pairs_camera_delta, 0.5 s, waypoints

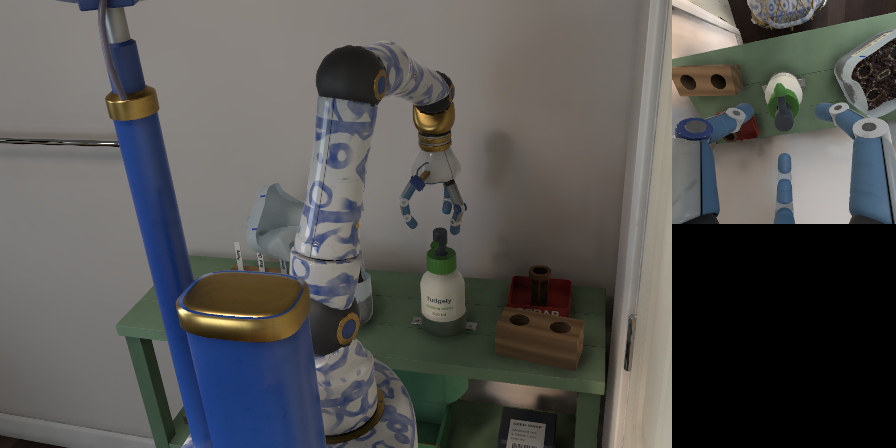R 195 -10 1413, 10 88 46, -53 -34 77, 79, tips 0 -47 147, 41 23 146, -41 25 147. Base. Camera 900, -10 -89 -45

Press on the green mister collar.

position x=-46 y=-21 z=-89 rotation rx=-0.7 ry=-2.0 rz=-1.1 grip=+1 index index_x=+0 index_y=+0 index_z=+0 middle middle_x=+0 middle_y=+0 middle_z=+0 | base forward=+0 left=+0 turn_left=+0.0
